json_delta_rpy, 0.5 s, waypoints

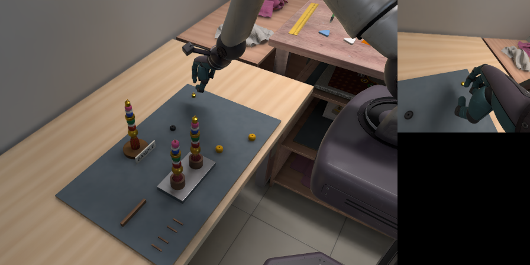R 618 -140 864, 15 21 -97, 78 -62 -1, 12, tips 18 28 106, 18 66 108, 6 43 74, -10 40 66, -21 39 60. Base. Camera 60 566 1512, 45 -58 -68, -79 -61 -1

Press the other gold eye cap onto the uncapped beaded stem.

{"arm": {"position": {"x": 52.3, "y": -51.0, "z": -72.3}, "rotation": {"roll": -0.2, "pitch": 0.0, "yaw": -9.3}, "thumb": {"thumb_x": -0.1, "thumb_y": -0.1, "thumb_z": 0.0}, "index": {"index_x": 0.0, "index_y": -0.2, "index_z": -0.1}, "middle": {"middle_x": 0.0, "middle_y": 0.1, "middle_z": -0.5}, "ring": {"ring_x": 0.1, "ring_y": 0.1, "ring_z": -0.7}, "little": {"little_x": 0.2, "little_y": 0.0, "little_z": 0.0}}, "base": {"forward": 0.0, "left": 0.2, "turn_left": 0.0}}
